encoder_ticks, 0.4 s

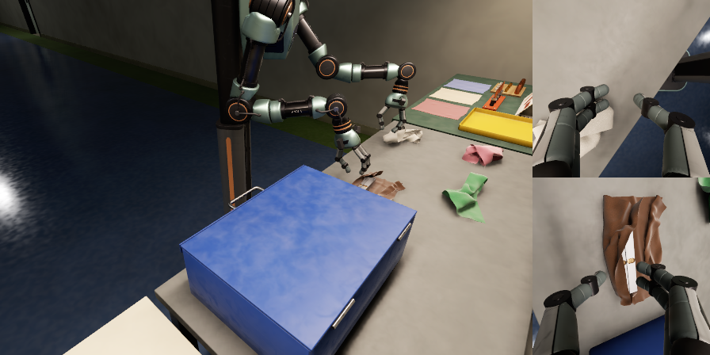R joints -23 -4 123 -8 -77 31, 378 -249 902, 38 -9 -92, 77 -52 37, 41, tips 0 -30 145, 12 29 147, -12 29 146. L joints 32 -8 63 9 -102 6, 548 105 917, -14 -26 -96, -99 2 14, 34, tips 0 26 145, 12 -25 147, -12 -25 147. Torso joints 849. Base. Camera 212 -1222 1458, -13 84 -54, 99 15 0
1782,2006,3452,1956,1171,2400,41,0,-30,145,12,29,147,-12,29,146,2407,1952,2769,2145,891,2117,34,0,26,145,12,-25,147,-12,-25,147,849,0,0,2048

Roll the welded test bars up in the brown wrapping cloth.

1802,2002,3400,1950,1202,2403,42,0,-30,145,12,29,147,-12,29,147,2406,1952,2770,2145,890,2117,34,0,26,146,12,-26,146,-12,-25,147,849,0,0,2048
